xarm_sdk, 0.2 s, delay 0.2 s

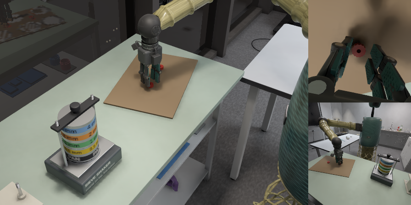R 707 -257 50, -1 0 -100, -54 -84 1, 36. Base. Camera 274 795 860, 28 -72 -64, -93 -37 1
arm.set_servo_cartesian([706.5, -256.7, 50.0, 179.6, 0.3, -32.7])
arm.set_gripper_position(273)
base.move(0.0, 0.0, 0.0)

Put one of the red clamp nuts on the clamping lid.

arm.set_servo_cartesian([706.4, -256.1, 29.9, 179.6, 0.2, -32.8])
base.move(0.2, 0.0, 0.0)
